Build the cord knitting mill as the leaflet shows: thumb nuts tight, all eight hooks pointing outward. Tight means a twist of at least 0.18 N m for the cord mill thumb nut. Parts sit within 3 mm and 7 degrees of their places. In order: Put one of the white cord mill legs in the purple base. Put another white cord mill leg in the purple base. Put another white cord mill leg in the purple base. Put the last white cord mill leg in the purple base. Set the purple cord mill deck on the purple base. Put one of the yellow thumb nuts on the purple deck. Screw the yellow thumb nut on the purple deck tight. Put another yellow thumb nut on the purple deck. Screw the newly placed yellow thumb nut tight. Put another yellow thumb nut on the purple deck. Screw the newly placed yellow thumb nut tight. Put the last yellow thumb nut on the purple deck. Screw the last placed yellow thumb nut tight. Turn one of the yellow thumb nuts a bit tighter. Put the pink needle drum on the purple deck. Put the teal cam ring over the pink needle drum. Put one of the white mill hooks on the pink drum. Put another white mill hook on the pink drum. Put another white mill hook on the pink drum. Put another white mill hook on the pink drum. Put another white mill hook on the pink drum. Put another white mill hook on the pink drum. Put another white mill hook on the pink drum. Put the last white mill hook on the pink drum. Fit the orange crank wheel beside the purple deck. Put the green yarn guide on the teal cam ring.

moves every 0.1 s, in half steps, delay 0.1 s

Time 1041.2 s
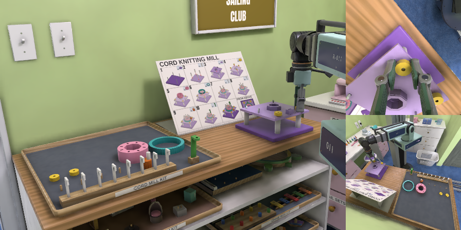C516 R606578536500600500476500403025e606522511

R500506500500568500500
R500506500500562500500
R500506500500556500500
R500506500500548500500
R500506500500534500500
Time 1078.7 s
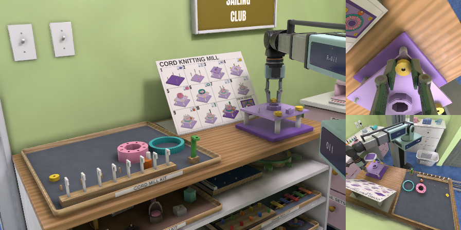C516 R593577568500600500594500465025e595521543

R500500498500646500500
R500502498500646500500
R500502500500646500500
R500502500500646500500
R500502500500646500500
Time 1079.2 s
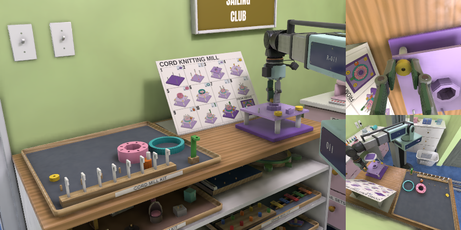C516 R593577568500600500528500404025e595521543

R498502500500648500500
R498502500500648500500
R498502500500646500500
R498502500500646500500
R500502500500638500500
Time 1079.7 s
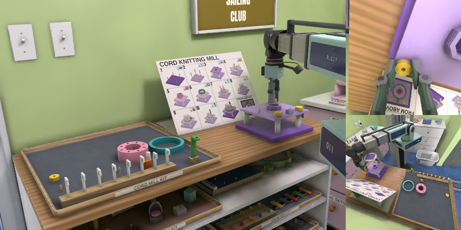C516 R593577568500600500424500435025e595521543

R500502500500600500500
R500502500500556500500
hold
hold
hold
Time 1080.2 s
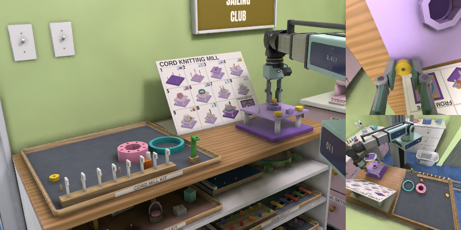C516 R593577568500600500403500475025e595521543

hold
R500502500500500500510
R500502500500500500509
hold
hold
R500498500500474500500
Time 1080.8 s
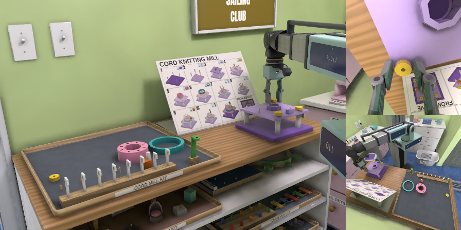C516 R593578568500600500403500475035e595522543

R500498500500428500500
R500500500500386500500
R500500500500362500500
R500500500500354502500
R500500500500352502500
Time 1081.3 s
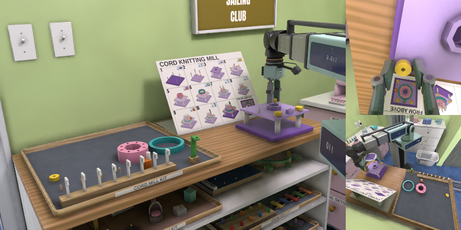C516 R592578568500600500444500417034e595521543

R500500500500352500500
R500500500500352500500
R500500500500350500500
R500500500500350500500
R500500500500350500500
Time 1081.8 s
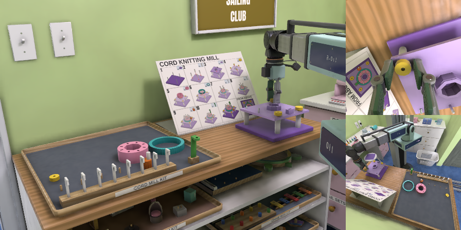C516 R593578568500600500535500406034e595521543

R500500500500352500500
R500500500500352500500
R500500500500352500500
R500500500500350500500
R500500500500350500500
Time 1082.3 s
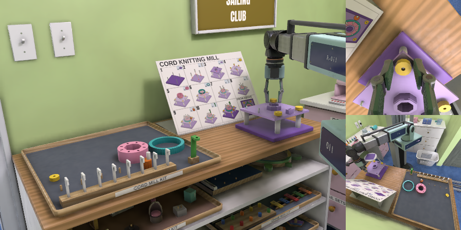C516 R593578568500600500599500484034e595521543

R500500500500350500500
R500500500500352500500
R500500500500352500500
R500500500500352500500
R500500500500352500500
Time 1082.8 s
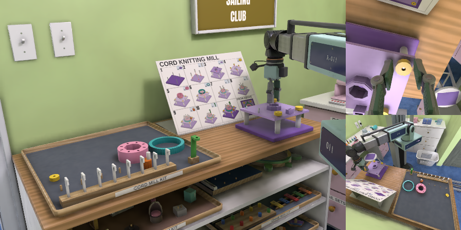C516 R593577568500600500562500579034e595521543

R500500500500350500500
R500500500500350500500
R500500500500350500500
R500500500500352500500
R500500500500352500500
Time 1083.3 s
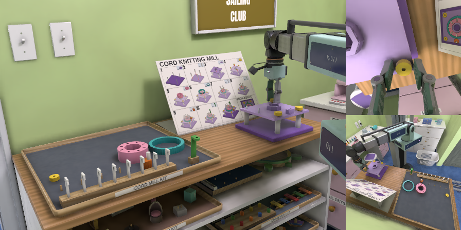C516 R593577568500600500461500592034e595521543

R500500500500352500500
R500500500500352500500
R500500500500376500500
R500500500500420500500
hold
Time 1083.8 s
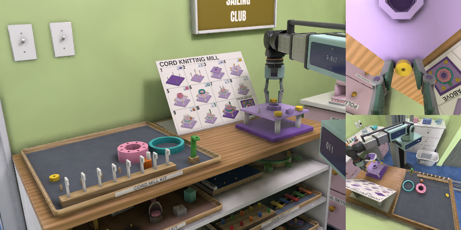C516 R593577568500600500402500518034e595521543

hold
hold
hold
R500500500500500500466
hold
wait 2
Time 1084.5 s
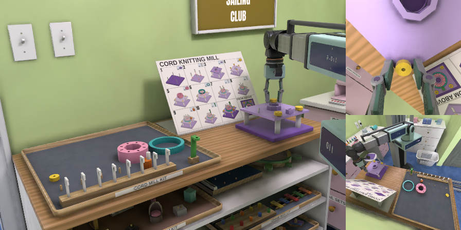C516 R593577568500600500400500508025e595521543

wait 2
R500502500
R500506500
R500508500500510500500
R500510500500550500500
R500510500500598500500
